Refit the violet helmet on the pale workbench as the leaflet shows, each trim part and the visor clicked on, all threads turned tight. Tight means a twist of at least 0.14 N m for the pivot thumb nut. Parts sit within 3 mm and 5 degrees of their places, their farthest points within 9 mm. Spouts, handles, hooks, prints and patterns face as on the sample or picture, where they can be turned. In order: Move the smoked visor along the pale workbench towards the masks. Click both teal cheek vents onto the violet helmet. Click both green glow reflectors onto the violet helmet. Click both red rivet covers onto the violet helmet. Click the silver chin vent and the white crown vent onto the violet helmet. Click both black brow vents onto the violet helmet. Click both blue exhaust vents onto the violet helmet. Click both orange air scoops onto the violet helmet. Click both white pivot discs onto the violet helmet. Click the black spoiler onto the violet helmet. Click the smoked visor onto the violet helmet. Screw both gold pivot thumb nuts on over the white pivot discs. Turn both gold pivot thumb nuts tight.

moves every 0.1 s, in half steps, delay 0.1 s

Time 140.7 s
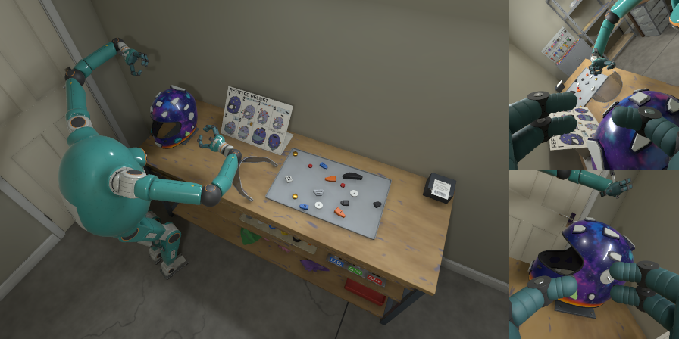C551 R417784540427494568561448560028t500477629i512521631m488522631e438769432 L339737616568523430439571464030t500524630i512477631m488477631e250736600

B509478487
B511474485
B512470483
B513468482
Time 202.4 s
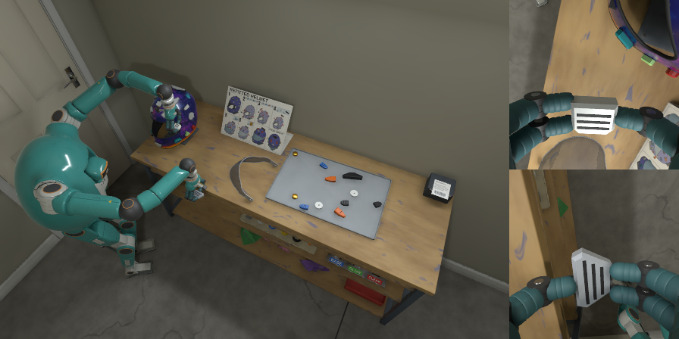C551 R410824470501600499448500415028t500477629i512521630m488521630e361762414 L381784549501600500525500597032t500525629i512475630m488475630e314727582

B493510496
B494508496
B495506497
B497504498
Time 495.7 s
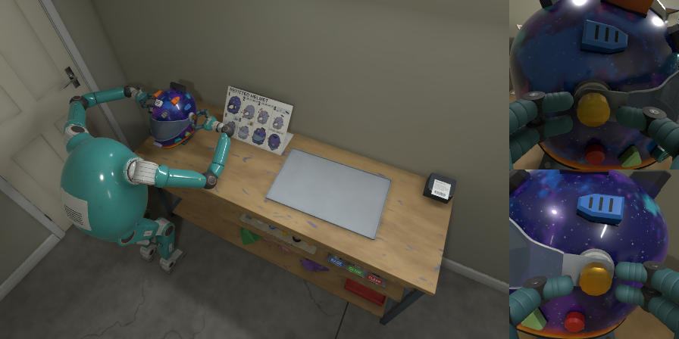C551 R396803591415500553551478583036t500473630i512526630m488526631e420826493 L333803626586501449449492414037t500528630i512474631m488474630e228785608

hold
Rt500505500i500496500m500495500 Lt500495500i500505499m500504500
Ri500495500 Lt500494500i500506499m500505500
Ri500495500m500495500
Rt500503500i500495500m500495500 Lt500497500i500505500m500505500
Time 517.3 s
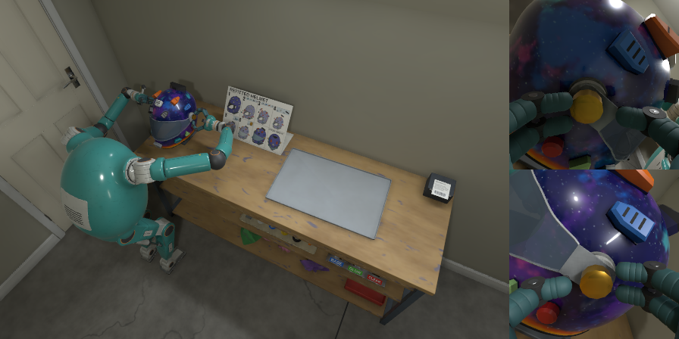C551 R395803591413500549537435566037t500472629i512526630m488526630e437782491 L332802624587499450461435434037t500528629i512474630m488473630e242827594

R500500500
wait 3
L503502501
R501502502 L503504503
L504504505
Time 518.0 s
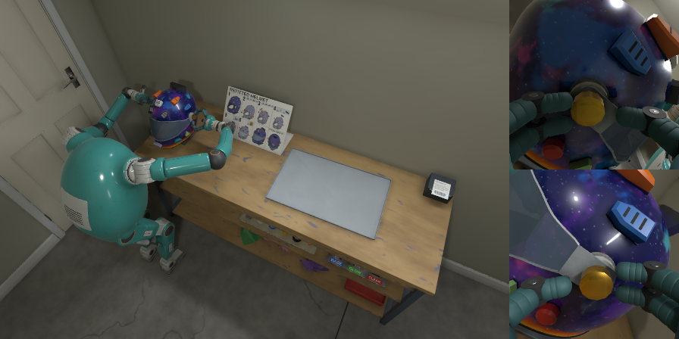C551 R395803591413500549537435566037t500472629i512526630m488526630e437782491 L333803624587499450461435434037t500528629i512474630m488473630e243827594

R501502502 L504502505
hold
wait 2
Rt500506500i500495500m500495500 Lt500496500i500505500m500505500
hold
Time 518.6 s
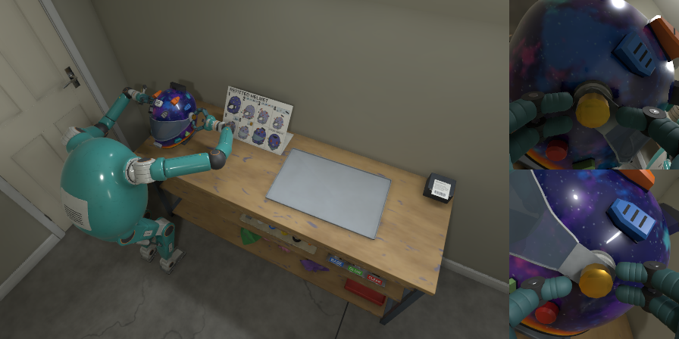C551 R395803591413500549537435566037t500472629i512526630m488526630e437782491 L334803625587499450461435434037t500528629i512474630m488473630e244827595

Rm500495500 Li500505500
Rt500503500i500495500m500495500 Lt500497500i500505500m500505500
Ri500495500m500495500 Li500505500m500505500
Rt500502500m500495500 Lt500497500i500505500
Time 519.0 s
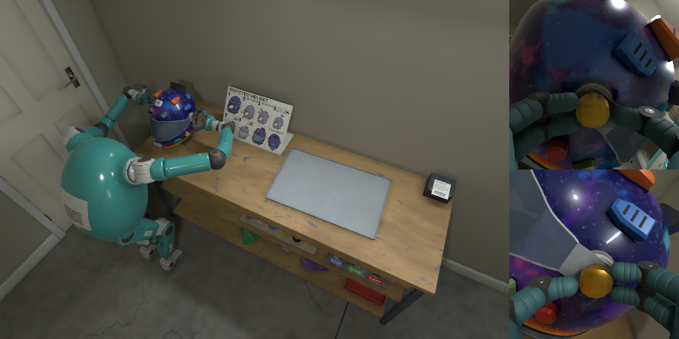C551 R395803591413500549537435566026t500478629i512521630m488521630e437782491 L334803625587499450461435434028t500524629i512479630m488478630e244827595

Rt500498500i500500501m500499500 Lt500497500i500499500m500505500
Rt500506496i500494497m500494497 Lt500497498i500503498m500503499
Rt500515491i500487493m500487493 Lt500489494i500510495m500509496
Rt500521487i500482489m500482489 Lt500485491i500515493m500512493
Rt500519489m500483490
Rt500520489i500480489m500481490 L500500500t500485492i500515493m500513493
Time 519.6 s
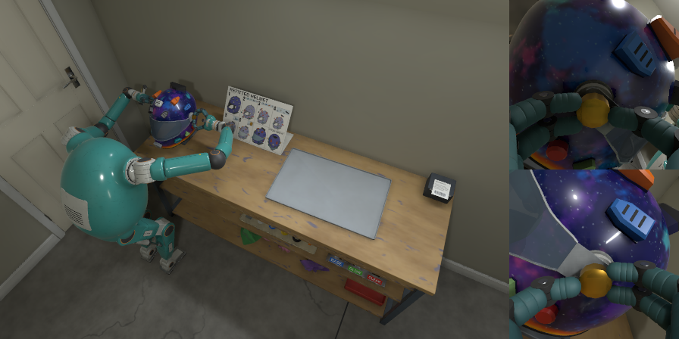C551 R395803591413500549537435566021t500481628i512519631m488519630e437782491 L334803625587499450461435434021t500520628i512481630m488483630e244827595

hold
Rt500519489
hold
Rt500520488i500479488m500480489
R500500500493500504500 L500500500507500496500
R500500500479500513500 L500500500520500490500
R498500501470500518500 L500500500529500485500i500516493m500514493
R498500501466500519500 L500498500532500482500t500482490i500518491m500515491
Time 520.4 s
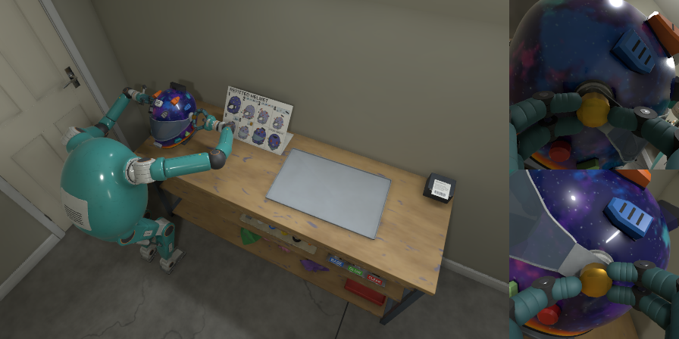C551 R395803591413500549540441570021t500481628i512519631m488518631e437782492 L334803625587499450459441430020t500520628i512481630m488483630e244827595

R498500501467500517500 L502498499532500482500t500481489i500520489m500516490
R498500501469500516500 L503496501528500483500t500481489i500522487m500517489
R498502501477500514500 L503496501521500487500
Lt500480489i500523487
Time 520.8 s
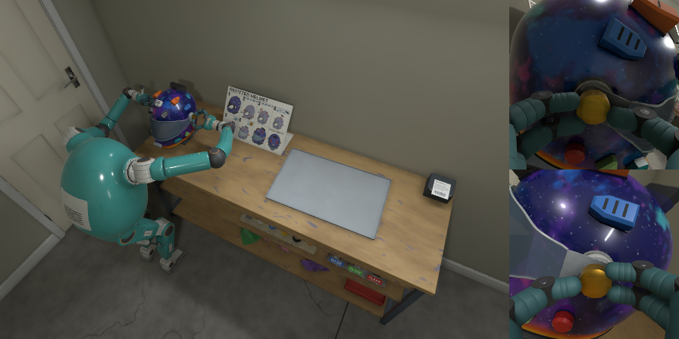C551 R395803591413500549546462581021t500480629i512517631m488519631e437780492 L333804625587499450453462420020t500520628i512480631m488485630e246828594

hold
hold
R498502501t500511494i500490495m500489495 L504496499t500489495i500513494m500508495
R498500501t500500499i500499500m500499500 L504500499t500500499i500501500m500501500
Rt500498500i500502500m500501500 Lt500502500i500499500m500498500
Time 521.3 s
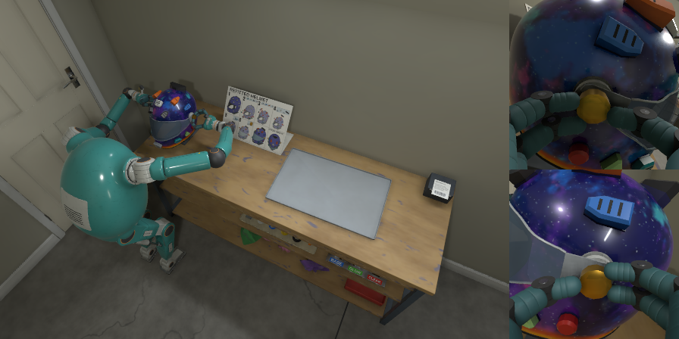C551 R395802591413500549547467582021t500480629i512517631m488519631e437780492 L333804625587499450452466419020t500520628i512480631m488486631e246829594

Rt500497500i500503500m500503500 Lt500503500i500497500m500497500
Rt500496501i500505500m500503500 Lt500504501i500496500m500495500
R502500499t500492502i500510500m500507500 L498500501t500508501i500492500m500488500
R514500491t500492501i500511500m500509500 L485500507t500511502i500493499m500486500
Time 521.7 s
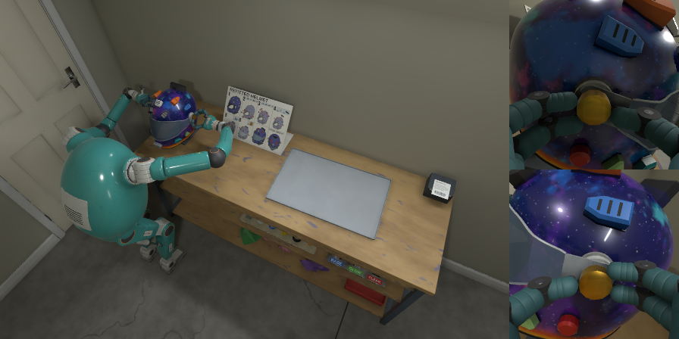C551 R395802591413500549547468582028t500476629i512520631m488522631e437780492 L334804625587499450452468418027t500524628i512477632m488482631e246829594

R528498483i500508499m500506499 L469498514t500506501m500490500
R542494466t500498499 L448492514t500502500i500498499
R548488451e506476460 L433486513t500499500m500499500
R539482444 L430478503
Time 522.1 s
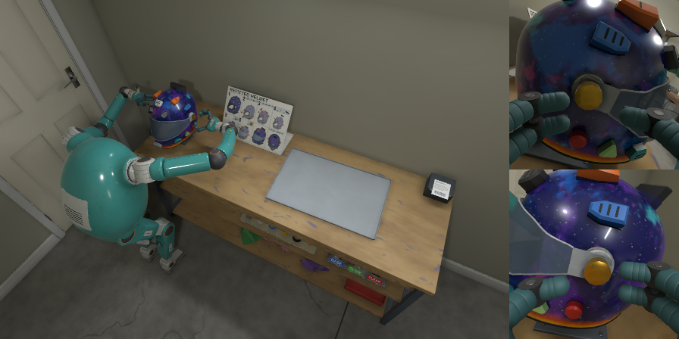C551 R402802586413500550547468582042t500470629i512529630m488529631e438779489 L325803627587499450453468418043t500531629i512471631m488471631e243828594

R526478443500500500500 L437474495
R515482453 L455478489
R508484466 L469480487
R503492482 L485490492
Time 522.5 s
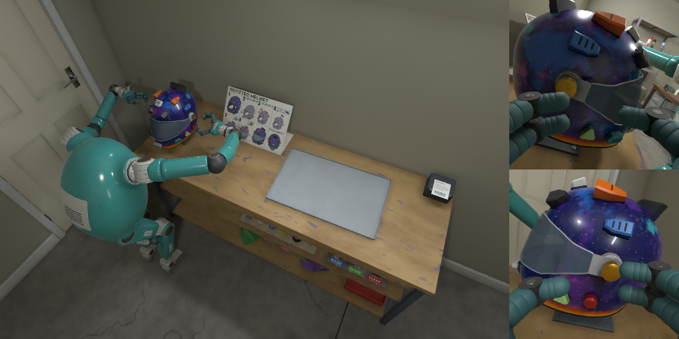C551 R407798576413500550547468582042t500470629i512529630m488529630e439773479 L314798627587499450453468418042t500530630i512471631m488471631e234826593

hold
L500500500
hold
hold
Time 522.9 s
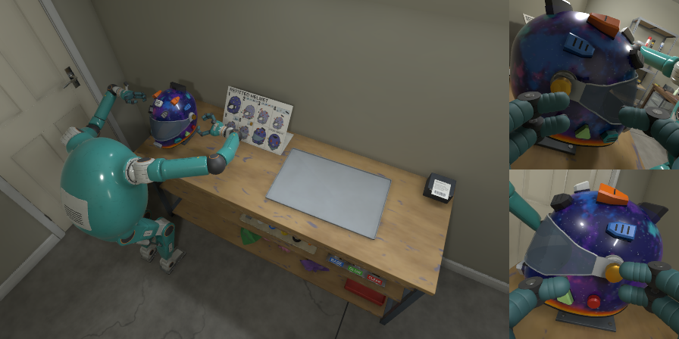C551 R408797573413500550547468582042t500470629i512529630m488529630e439772476 L312797626587499450452468418042t500530630i512471631m488471631e232826592

hold
hold
hold
hold
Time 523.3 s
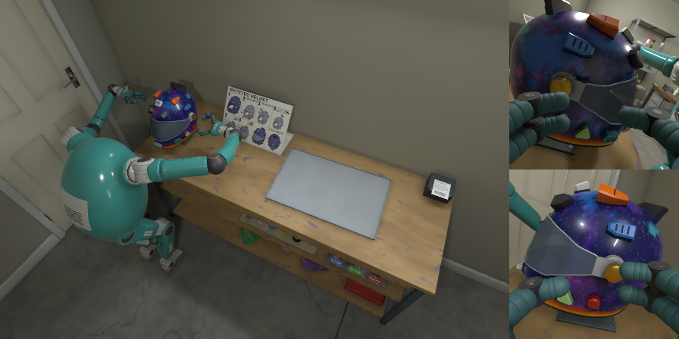C551 R408797573413500550547468582042t500470629i512529630m488529630e439772476 L312797625587499450452468418042t500530630i512471631m488471631e232826592

hold
hold
hold
hold
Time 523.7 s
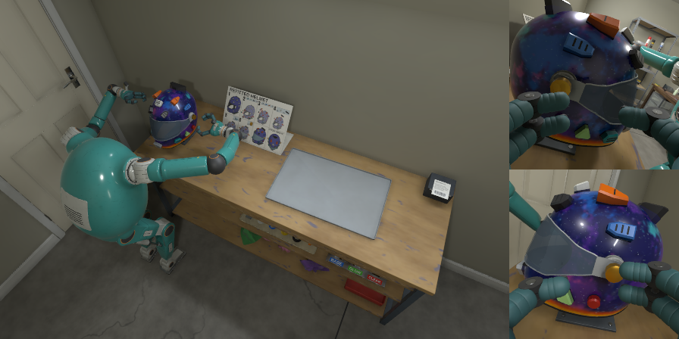C551 R408797573413500550547468582042t500470629i512529630m488529630e439772476 L312797625587499450452468418042t500530630i512471631m488471631e232826592

done
